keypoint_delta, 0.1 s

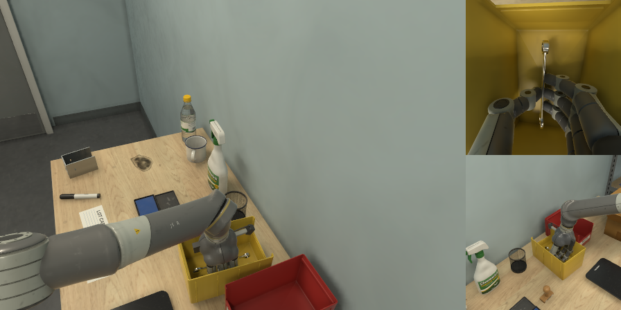R -5 863 571, 5 98 17, 32 15 -94, 0, tips 0 -13 175, 30 9 177, 0 9 177, -30 8 177. Camera 903, 2 63 78, 100 -4 0

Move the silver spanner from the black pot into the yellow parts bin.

R508507501479500500479501501t500520490i500489496m500490496r500488495
